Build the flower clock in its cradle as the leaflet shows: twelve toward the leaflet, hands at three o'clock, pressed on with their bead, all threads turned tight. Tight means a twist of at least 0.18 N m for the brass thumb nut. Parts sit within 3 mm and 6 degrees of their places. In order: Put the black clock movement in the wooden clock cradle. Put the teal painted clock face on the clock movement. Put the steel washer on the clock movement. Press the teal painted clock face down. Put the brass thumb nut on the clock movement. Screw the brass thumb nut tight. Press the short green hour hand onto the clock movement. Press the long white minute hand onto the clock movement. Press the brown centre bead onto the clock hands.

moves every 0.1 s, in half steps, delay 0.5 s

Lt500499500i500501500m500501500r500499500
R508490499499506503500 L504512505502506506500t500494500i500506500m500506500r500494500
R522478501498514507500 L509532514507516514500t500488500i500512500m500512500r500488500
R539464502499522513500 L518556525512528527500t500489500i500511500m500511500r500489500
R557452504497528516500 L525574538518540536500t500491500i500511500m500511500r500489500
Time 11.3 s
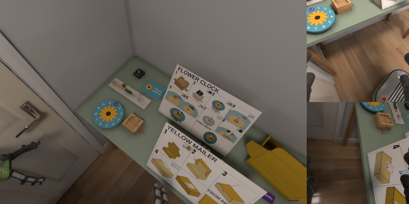C561 R484694251467570564565468569126t518426647i518574647m482574647r482426647e445687179 L377694287565570528539501408126t518574647i518426647m482426647r482574647e365688209

R570444506498530518500 L530582546524548542500t500494500i500511500m500511500r500489500
R575442506500530517500 L533580549527550545500t500495500i500511500m500511500r500489500
R579440507502530516500 L534572551530550546500t500495500i500511500m500511500r500489500
R581440504504528516500 L534560551532552546500t500493500i500511500m500511500r500489500
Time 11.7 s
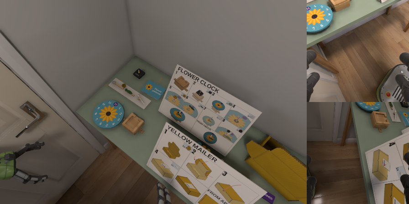C561 R487691252469569565570471565126t518426647i518574647m482574647r482426647e446686180 L378699289562574526531507405113t518565647i518435647m482435647r482565647e364689210

R581440504504528516500e567478520 L534550551534552545500t500492500i500511500m500511500r500489500
R581442504503528514500e568480517 L536542551535550542500t500492500i500512500m500512500r500488500
R581444504504526511500e566480516 L536532551535550542500t500491500i500512500m500512500r500488500
R579448505504526511500e564480512 L536524551536550544500t500491500i500512500m500512500r500488500e505500509
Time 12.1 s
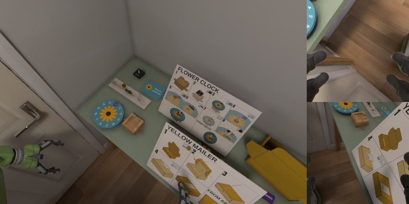C561 R504678254475565572587483546126t518426647i518574647m482574647r482426647e460680187 L385718301542588520486529405089t518555647i518450647m482450647r482550647e362691216

R572458505506522511500 L538514550538550544500t500492500i500512500m500512500r500488500
R562468505505518509500 L540506549537550542500t500489500i500511500m500511500r500489500
R548482502504516505500 L541498547538550544500t500488500i500506500m500506500r500494500
R532496501503512503500 L541490547539550543500t500487500i500504500m500504500r500496500
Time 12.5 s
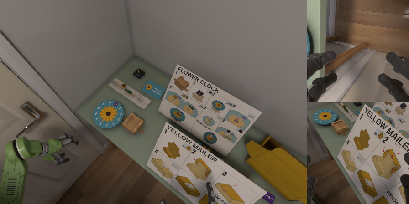C561 R520667255482562576595492530126t518426647i518574647m482574647r482426647e472676190 L391727311524593528447537424068t518546647i518462647m482462647r482538647e362692220

R517504500 L541484542539548543500t500496499i500508498m500508498r500492498
R504504499 L543476542540548545500t500486495i500523491m500523491r500477491
L544470539540548545500t500498500i500501500m500501500r500499500
L545466535540546545500t500490498i500507498m500507498r500493498
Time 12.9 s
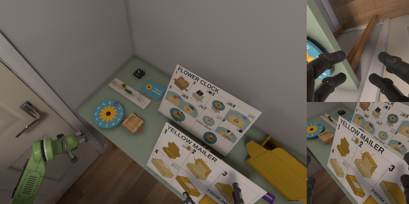C561 R536659257489558581599500514126t518426647i518574647m482574647r482426647e485671192 L401730324507587548411527464038t518531647i518477647m482477647r482523647e365691224

L546460532541544547500t500502502i500488504m500488504r500512504
L547456528541544547500
L548456521541542547500
L549454516543540548500i500496501m500496501r500504501
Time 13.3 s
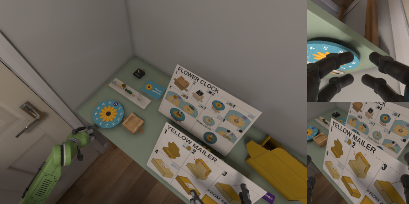C561 R539660257490557581599500512126t518426647i518574647m482574647r482426647e486672192 L410725333501572569400500502012t518519644i518491643m482491643r482509643e368692226

L547454512543540548500
L547452506542538549500
L545456500542536550500
L544458497543534552500
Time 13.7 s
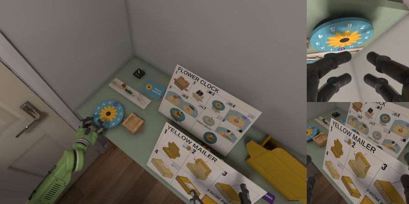C561 R539660257490557581599500512126t518426647i518574647m482574647r482426647e486672192 L421716340505550586412462527024t518520646i518481646m482481646r482519646e369692226

L541462491543532552500
L540464487543532552500
L537470484542530555500
L534476481542528555500
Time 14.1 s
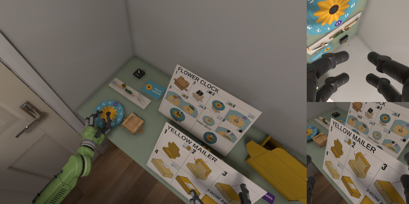C561 R539660257490557581599500512126t518426647i518574647m482574647r482426647e486672192 L432706342516526595442425530025t518521646i518479647m482479647r482521647e370692225

L528484479542528555500
L525490476540526556500
L520496473541524557500
L516502473541524557500
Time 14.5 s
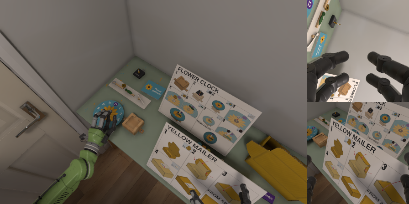C561 R539660257490557581599500512126t518426647i518574647m482574647r482426647e486672192 L441699340530508595478404515026t518521646i518479647m482479647r482521647e369692224

L508512476539524558500
L502518476538522561500
L491526476536520561500
L485532476534520562500
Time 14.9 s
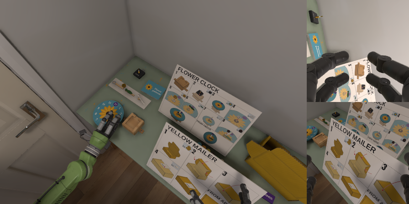C561 R539660257490557581599500512126t518426647i518574647m482574647r482426647e486672192 L448695336547497588520403486026t518521646i518479647m482479647r482521647e368693223

L475538479532520563500
L468544482530520564500
L462544484526518559500
L457544488521514552500
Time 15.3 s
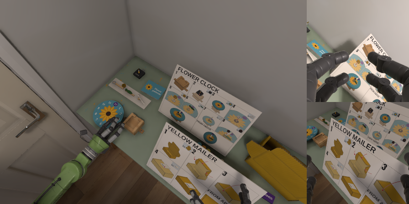C561 R539660257490557581599500512126t518426647i518574647m482574647r482426647e486672192 L450699330562498578554429455026t518521646i518479647m482479647r482521647e365693220

L460536491515510541500
L469526492509508531500
L479514495505504519500
hold
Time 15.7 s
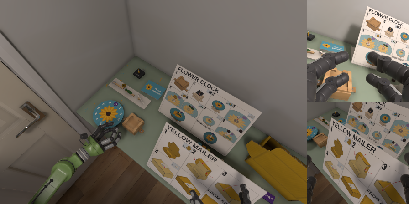C561 R538660257490557581599500512126t518426647i518574647m482574647r482426647e486672192 L444710325571515569570477433026t518521646i518479647m482479647r482521647e361693216

L497500499
hold
hold
hold
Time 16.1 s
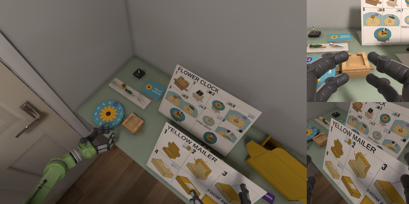C561 R538660257490557581599500512126t518426647i518574647m482574647r482426647e486672192 L438716324570526567569500428026t518521646i518479647m482479647r482521647e360692213

hold
R495496498 L497498497
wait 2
L497498499
B502500500
B508501499
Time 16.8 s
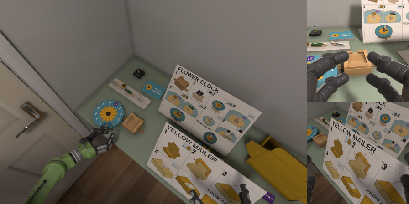C561 R538660257490557581599500512126t518426647i518574647m482574647r482426647e486672192 L438716324570527567569500428026t518521646i518479647m482479647r482521647e360692213

R497498499 B517501498
B525502497
B533502496
B540503495
B546503495
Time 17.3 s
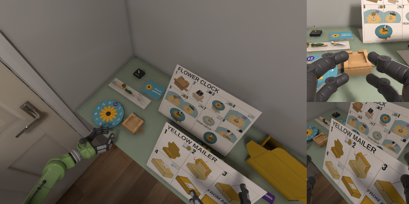C561 R538659257491557582599500512126t518426647i518574647m482574647r482426647e486672193 L438716324570526567569500428026t518521646i518479647m482479647r482521647e360692214

B551503494
B555503493
B557504493
B559504493
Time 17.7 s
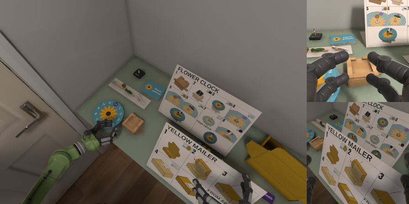C561 R543659269492557582599500510126t518426647i518574647m482574647r482426647e490672205 L443716337570527566568500427026t518521646i518479647m482479647r482521647e364692227

B560504493
B560503493
B557503493
B553503493
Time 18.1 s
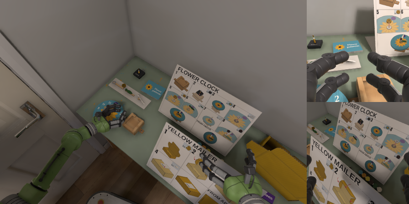C561 R549659286493557582600500509126t518426647i518574647m482574647r482426647e495672220 L450716356571527565567500426026t518521646i518479647m482479647r482521647e369692244

B549504494
R495496493 B544503495
B538503496
B531502496
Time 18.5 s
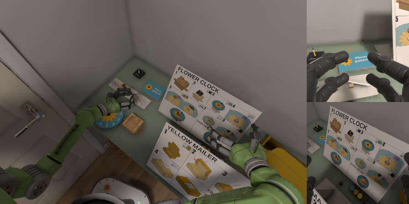C561 R558660308495557582600500507126t518426647i518574647m482574647r482426647e502672242 L461716380573527563565500424026t518521646i518479647m482479647r482521647e377692269

B523502497
B515501498
hold
hold
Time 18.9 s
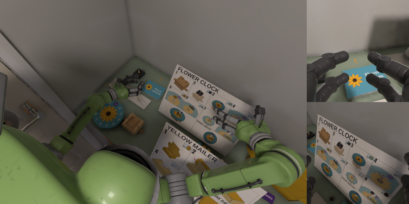C561 R566660326496557582600500505126t518426647i518574647m482574647r482426647e510672265 L470716400574527562564500423026t518521646i518479647m482479647r482521647e386692294

hold
hold
hold
hold
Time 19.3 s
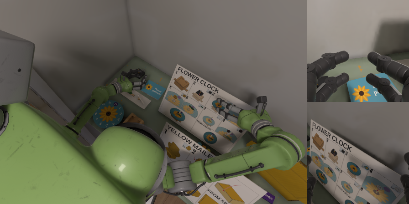C561 R569660332497557582600500504126t518426647i518574647m482574647r482426647e512672271 L474717406574527561564500423026t518521646i518479647m482479647r482521647e388692301

L498502514493498508500
L497502528484496518500
L494502545474494530500
L491506557467490537500
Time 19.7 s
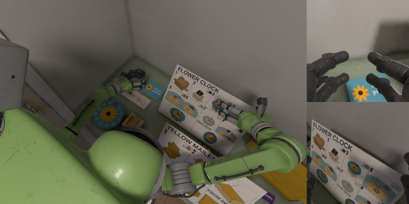C561 R569659331497557582600500504126t518426647i518574647m482574647r482426647e512672271 L473716405574527561564500423026t518521646i518479647m482479647r482521647e388692301

L490510569462488542500
L490512575459486545500
L490512573456486544500
L491514566459488541500
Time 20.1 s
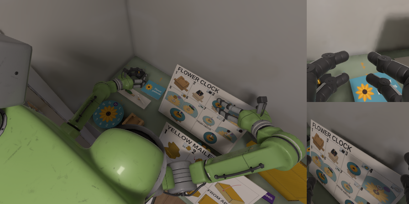C561 R569659332497557582600500504126t518426647i518574647m482574647r482426647e512672271 L473717411569542559565500424026t518521646i518479647m482479647r482521647e392691307

L491516557463490535500
L492516545469492528500
L494516531480496518500
L495516518488498512500
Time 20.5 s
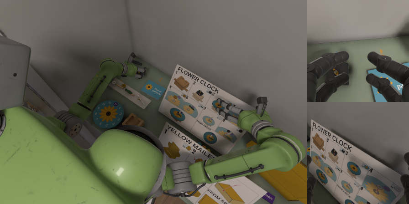C561 R569660332497557582600500504126t518426647i518574647m482574647r482426647e512672271 L471722426546575547572500431026t518521646i518479647m482479647r482521647e404683330

L494510507494498507500
hold
R497498497
L498500496
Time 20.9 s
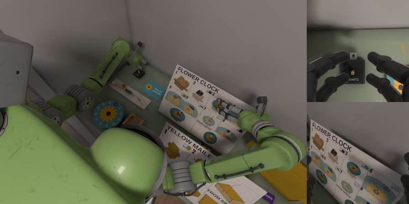C561 R569660332497557582600500504126t518426647i518574647m482574647r482426647e512672271 L469726437527591531576499435026t518521646i518479647m482479647r482521647e415670350

L498502496
L496516495
L494530496
L492540497501502497500
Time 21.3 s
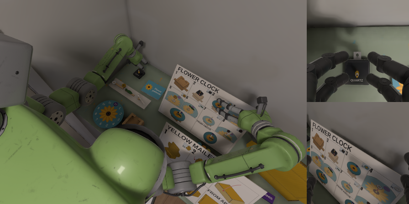C561 R569660332497557582600500504126t518426647i518574647m482574647r482426647e512672271 L469728438524593528577500436026t518521646i518479647m482479647r482521647e416668352

L495540498
L497536497500500500500
L499526498
L500512500
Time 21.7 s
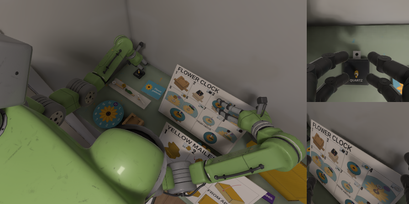C561 R569660332497557582600500504126t518426647i518574647m482574647r482426647e512672271 L468731437524593528577500436026t518521646i518479647m482479647r482521647e416669352

L497504497
L497500497
hold
Lm500499500
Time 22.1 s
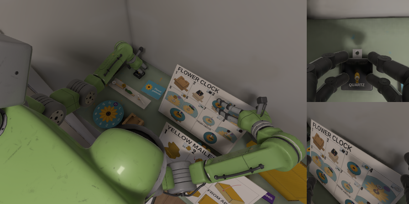C561 R569660332497557582600500504126t518426647i518574647m482574647r482426647e512672271 L468738437524593528576500435026t518521646i518479647m482479647r482521647e416670352

Lr500501500
Lt500495500i500505500m500505500r500495500
hold
Lt500495500i500505500r500495500
Lt500495500i500505500m500505500r500495500
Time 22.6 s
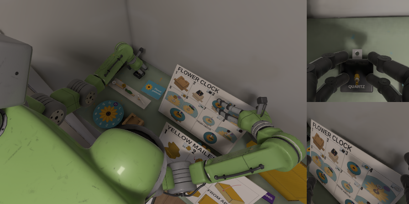C561 R569660332497557582600500504126t518426647i518574647m482574647r482426647e512672271 L468739437524593528576500435026t518521646i518479647m482479646r482521647e416670352

Lt500495500i500505500m500505500r500495500
Lt500495500i500505500m500505500r500495500
Lt500495500i500506500m500505500r500495500
Lt500495500i500506500m500505500r500495500
Lt500495500i500506500m500501500r500495500
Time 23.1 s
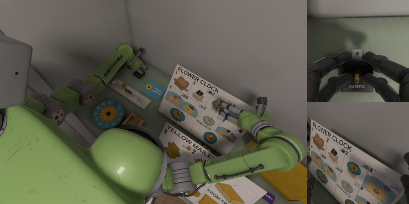C561 R569660332497557582600500504126t518426647i518574647m482574647r482426647e512672271 L468739437524593528576500435015t518515646i518484647m482484647r482516647e416670352

Lt500499500i500502499m500503499r500498499
Lt500497497i500507496m500508496r500492496
L497496499t500493495i500512493m500514493r500487493
L497490499t500493496m500513494r500488494
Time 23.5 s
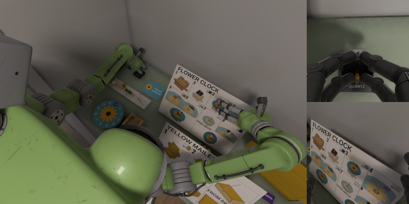C561 R569660332497557582600500504126t518426647i518574647m482574647r482426647e512672271 L468739437524593528576500435002t518509646i518490647m482489647r482511647e416670352

L498484501t500499500i500503499m500505499r500496499
L497480499i500502499r500496499
L499476498i500502499
L499476498m500505498
L499480498r500495498
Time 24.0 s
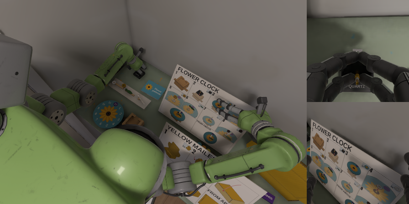C561 R569660332497557582600500504126t518426647i518574647m482574647r482426647e512672271 L468739437524593528576500435000t518506645i518495645m482490646r482509646e416670352

L497488499
L498492501
Lt500498499i500503499
L497498499
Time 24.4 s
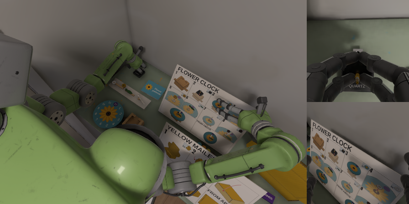C561 R569660332497557582600500504126t518426647i518574647m482574647r482426647e512672271 L468735437524593529576500435000t518507646i518494646m482490647r482510647e416670351

hold
hold
hold
L497492479
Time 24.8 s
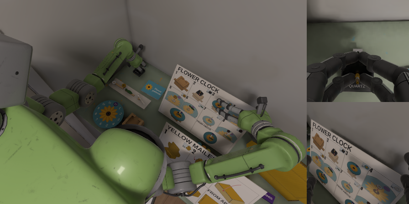C561 R569660332497557582600500504126t518426647i518574647m482574647r482426647e512672271 L468733437524593528576500435000t518507646i518494646m482490647r482510647e416670351

L495486456
L494480430
L493474413502498499500
L492472402
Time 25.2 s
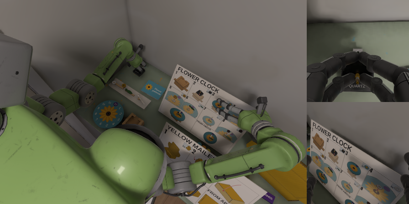C561 R569660332497557582600500504126t518426647i518574647m482574647r482426647e512672271 L468733437524593528576500435000t518507646i518494646m482490647r482510647e416670351

L493474398500498500500e473528427
L494476397e473526431
L494476397498498501500
L493476398
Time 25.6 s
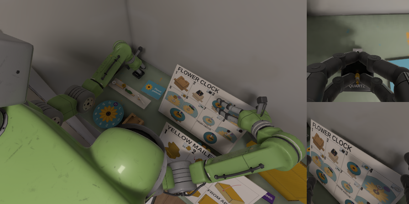C561 R569660332496557582600500504126t518426647i518574647m482574647r482426647e512672271 L468730426524593529576500435000t518507646i518494646m482490647r482510647e411676339

L492478396497498499500
L493480393
L493480393500498500500
L493482393
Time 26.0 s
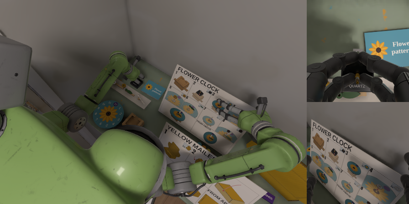C561 R569660331496557582600500504126t518426647i518574647m482574647r482426647e512672271 L466724405524592530577501437000t518507646i518494646m482490647r482510647e405681323

L494488395498498501500
L494494395
L492500402
L493514417
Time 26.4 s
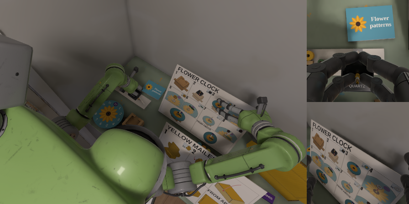C561 R569660332496557582600500504126t518426647i518574647m482574647r482426647e512672271 L465720386524592530578500438000t518507646i518494646m482490647r482510647e398682313

Re500498500 L494528439499498498500e466508489
L495536465
L499532487
L499518498
